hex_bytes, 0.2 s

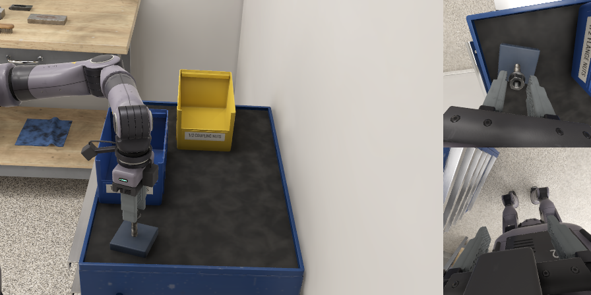R -484 613 889, 0 100 0, -68 0 -73, 94. L -123 767 901, 0 100 -1, 28 1 96, 33. Camera 858, 4 55 83, 100 -7 0

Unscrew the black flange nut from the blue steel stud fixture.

80080080080080080000080180280580280AC1AFF4
